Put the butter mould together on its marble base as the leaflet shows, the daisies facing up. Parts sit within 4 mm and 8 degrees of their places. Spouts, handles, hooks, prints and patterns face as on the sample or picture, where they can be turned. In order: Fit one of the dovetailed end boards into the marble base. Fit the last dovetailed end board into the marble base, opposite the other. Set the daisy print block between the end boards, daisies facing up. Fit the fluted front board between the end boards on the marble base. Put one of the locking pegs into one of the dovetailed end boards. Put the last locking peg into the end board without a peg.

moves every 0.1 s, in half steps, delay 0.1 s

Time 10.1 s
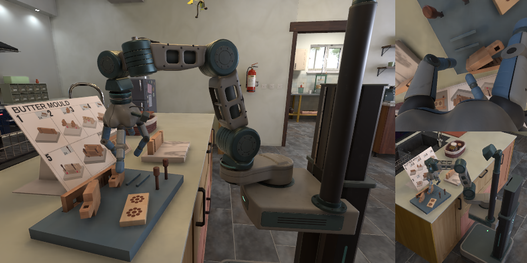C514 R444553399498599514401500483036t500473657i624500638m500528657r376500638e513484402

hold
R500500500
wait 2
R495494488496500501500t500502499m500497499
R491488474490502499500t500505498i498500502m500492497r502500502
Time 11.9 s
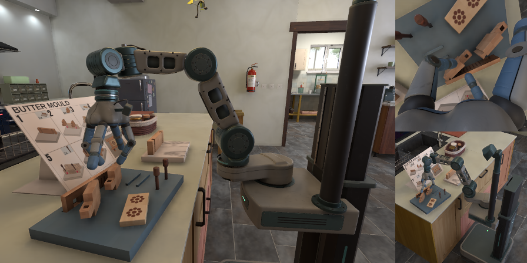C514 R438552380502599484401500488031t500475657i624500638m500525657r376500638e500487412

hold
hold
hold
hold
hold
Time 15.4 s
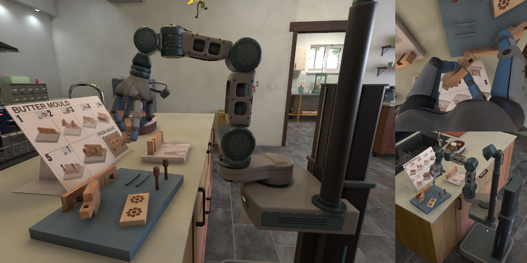C514 R446532409470596497417473451013t500484656i601500654m500516657r399500654e536481413

R527468602522464509500
R527474604522464505500
R527478604519466500500
R526482606517466493500
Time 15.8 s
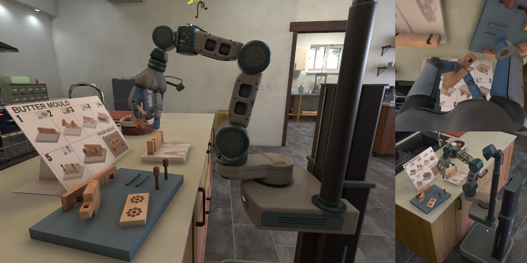C514 R452526431466594503435479427013t500484656i597500656m500516657r403500656e543482417

R526486606516466488500
R523492597513468485500
R520496579507474483500
R516500570505478485500
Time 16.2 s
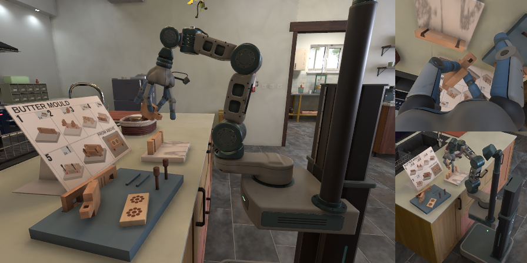C514 R457524451475597505452492412013t500484656i597500656m500516657r403500656e539481433

R514502565504480487500
R512504550502482486500e494498609
R510508541500486487500e499500600
R510510536500486487500e499502571
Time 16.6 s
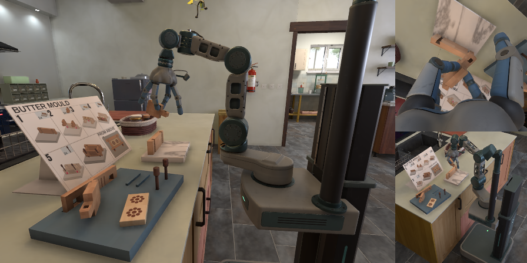C514 R460525463484599504464498407013t500484656i597500656m500516657r403500656e537481454

R509508532500486487500e497504543
R509506532500486487500
R511514552498480480500
R516530576495472469500
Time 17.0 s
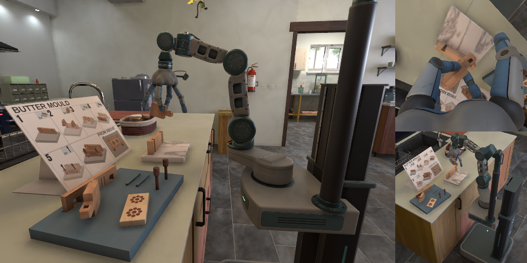C514 R463527471495600502475501403013t500484656i597500656m500516657r403500656e534482461

R517550581494470465500
R514566569496476472500
R510562543497486482500
R506548521499494491500
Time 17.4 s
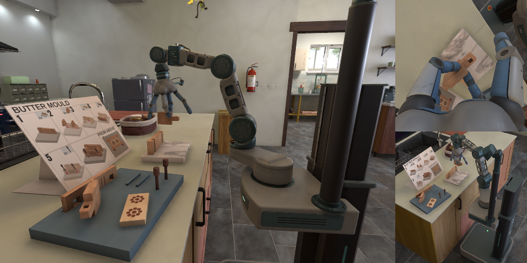C514 R466539485516599499492500400013t500484656i597500656m500516657r403500656e525486468

R502528507
R500512500
Rt500518491m500469479
hold
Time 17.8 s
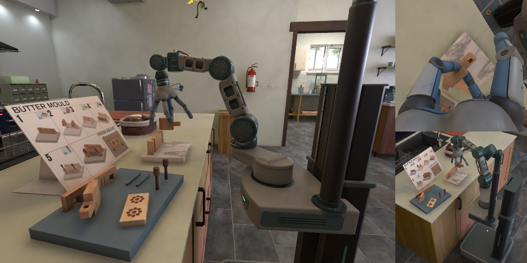C514 R467543486517598499493500400013t500483656i597500656m500516657r403500656e524486469

hold
hold
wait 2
R500504500499500504500
R501510498498498506500
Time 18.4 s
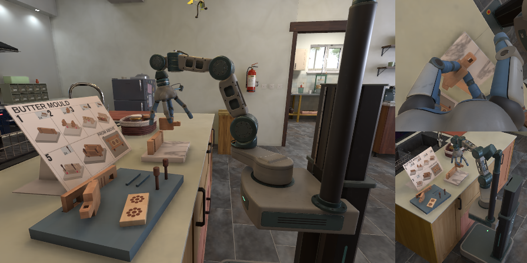C514 R466543486517599499493500400013t500483656i597500656m500516657r403500656e525486469

R501510498
R499510498499500502500
R498510499
R500510500
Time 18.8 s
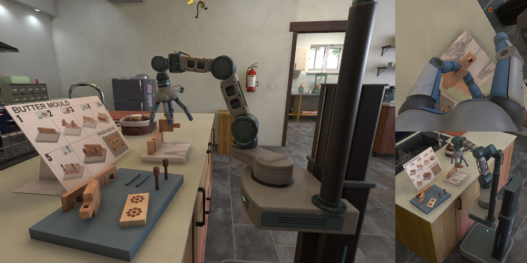C514 R466545485514599498493499400013t500483656i597500656m500516657r403500656e526486470

R499512502
R500512500
R500508500
hold
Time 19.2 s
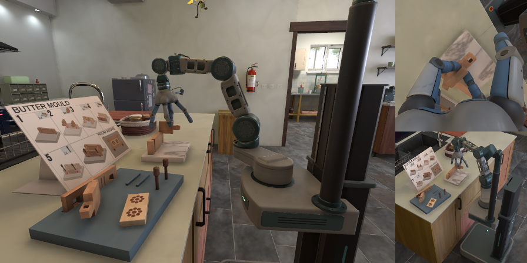C514 R466548485514599498493499400013t500483657i597500656m500516657r403500656e526487471

hold
hold
R499514502
R499530502
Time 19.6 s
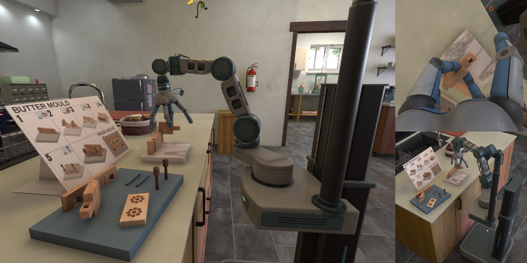C514 R466549485514599498493499400013t500483657i597500656m500516657r403500656e526487472

R499542502
R500548500
R500546500
R500536500
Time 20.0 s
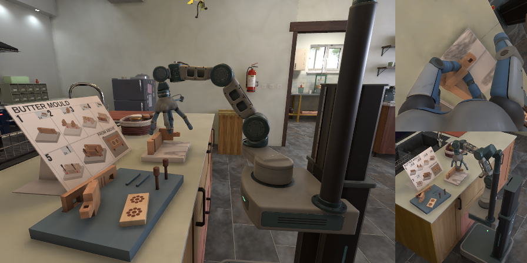C514 R466557485515599498493499400013t500483657i597500656m500516657r403500656e526493476

R500520500
hold
hold
Rt500514493m500476485
Rt500505498m500491496
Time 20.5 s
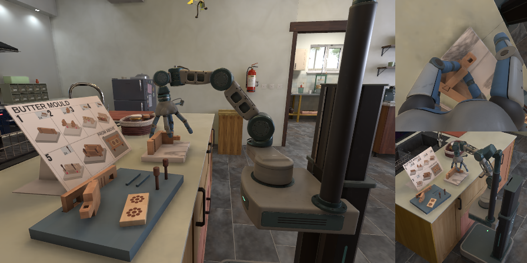C514 R466560485514599498493499400015t500483657i597500656m500517657r403500656e526497478

Rt500499500m500501500
Rt500497500m500503500
Rt500495500m500505500
R500502500t500486500i513500493m500514499r487500493
Rt500489501i515500492m500513500r480500488
Ri515500491m500508500r480500487
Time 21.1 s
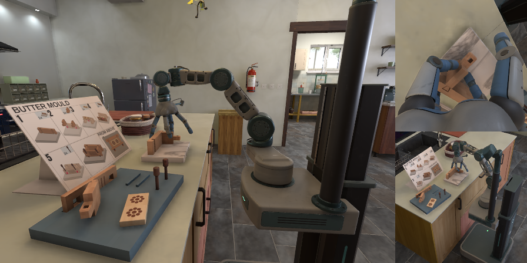C514 R466561485514599498493499400033t500473657i603500653m500525657r397500653e526497478

Ri514500490r485500489
Ri513500490r491500492
Ri510500492r494500495
hold
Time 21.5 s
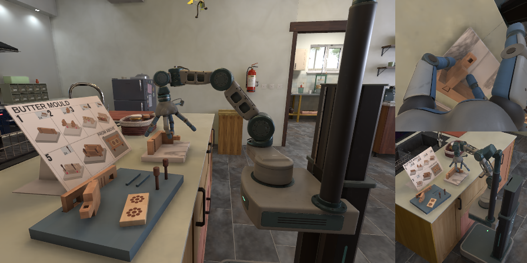C514 R466561485514599498493499400042t500469658i620500642m500531657r379500641e526497478

Rr498500498e486502510
Ri501500499
Re480498511
Re476498509
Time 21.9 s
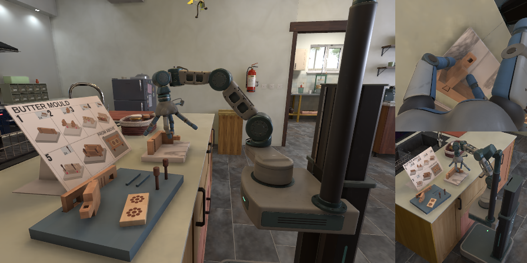C514 R466561485514599498493499400042t500469658i624500638m500531657r376500638e523497480

Re477500508
R500498500
R502480501e487480494
R500462494e496462478
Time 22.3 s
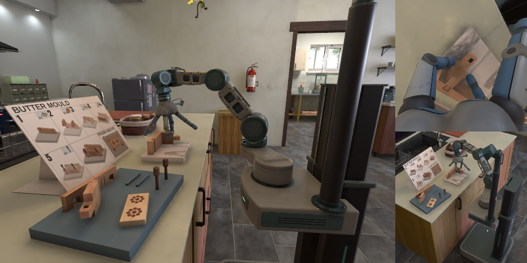C514 R466560486514599498493499400042t500469658i624500638m500531657r376500638e520496480

R491456462499504504500e509460463
R488458431500510513500e520472462
R485470420500516519500e527496479
R483482419497520524500
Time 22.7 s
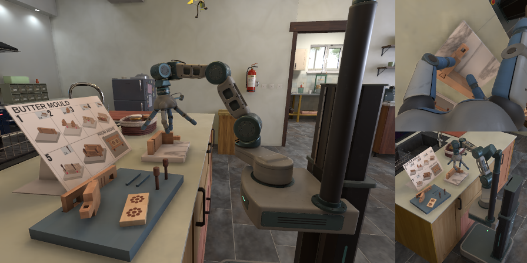C514 R464551476508600498489499401042t500469658i624500638m500531657r376500638e524490474

R485490418496524526500
R485492412496528528500
R483494405494528527500
R480496400492530525500
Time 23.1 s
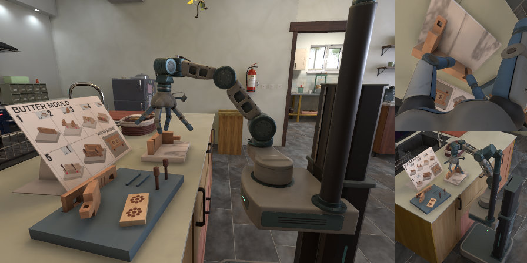C514 R460549458488599497471493405042t500469658i624500638m500531657r376500638e530500470

R480496395491530522500
R479496391490530520500
R478498389491532516500
R476500388492532512500
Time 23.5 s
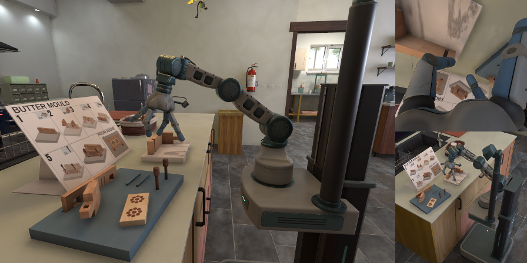C514 R455547436472596495452482414042t500469658i624500638m500531657r376500638e529512458

R476500388491532508500
R476498388492532506500e441536440
R474500387494532500500e425522437
R472502387495534496500e422518428
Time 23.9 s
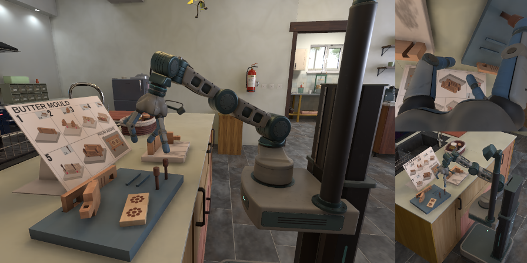C514 R450547412466594498434475429042t500469658i624500638m500531657r376500638e517519444

R474502387496534493500e422512420
R474502387499534491500e421512411
R473504389500532485500
R474506387501532484500
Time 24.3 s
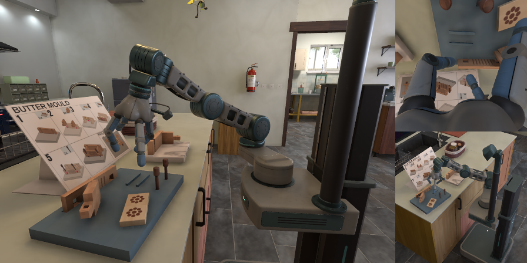C514 R444548389473596503417479449042t500469658i624500638m500531657r376500638e500521426

R476506392503530482500
R477508399506528481500
R477510403505524483500e452480397
R481512411506518487500e465474403
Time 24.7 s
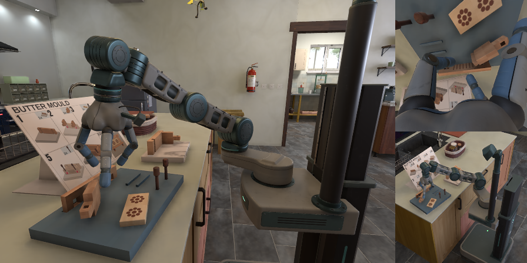C514 R439549367490599510405494469042t500469658i624500638m500531657r376500638e487517404

R487512433504510493500e480480429
R490512457501504496500e490488457
R493506481e497492482
Re499494496
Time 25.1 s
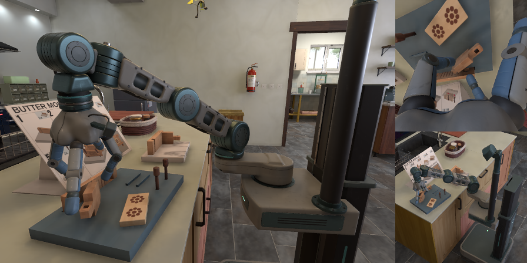C514 R437552354497599513403500476042t500469658i624500638m500531657r376500638e484514393

hold
R500500500
hold
hold
